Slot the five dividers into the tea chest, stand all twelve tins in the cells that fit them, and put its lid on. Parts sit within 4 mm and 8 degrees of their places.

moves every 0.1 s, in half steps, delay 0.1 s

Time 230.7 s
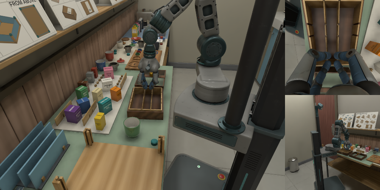C532 R501622475494600499436497577019t500481657i519500657m500519657r481500657e558509472

R422490566503502509500
R420500570502504511500r499500500
R420504570502504511500
R420506570502502511500
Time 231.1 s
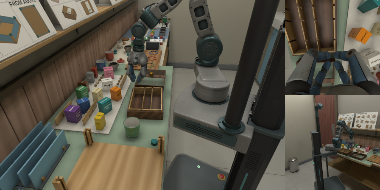C532 R484621490488599500438493578020t500481657i520500658m500520657r480500657e547512477

R422506568504502511500
R427504563504504511500e459528526
R439504553502504511500
R455504541503502509500
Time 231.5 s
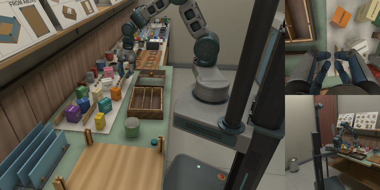C532 R468622503482598502440487579020t500480657i520500658m500520657r480500657e537518483

R474502522
hold
hold
hold
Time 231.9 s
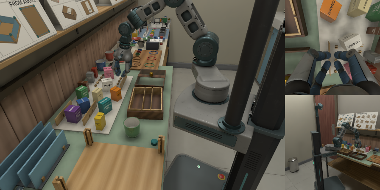C532 R465622506480598503441485579020t500480657i520500658m500520657r480500657e535519484

R500518498
R500536498
R500548498
R500548500500500502500
